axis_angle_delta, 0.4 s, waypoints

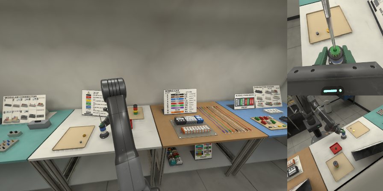R 611 277 934, 17 75 -64, 97 -23 -1, 41. Camera -77 -10 1528, 89 -11 -44, -12 -99 0

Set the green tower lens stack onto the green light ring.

position: -0.1 -0.4 0.3; rotation: -0.75 -0.62 0.23 0.1; gripper: 5.0
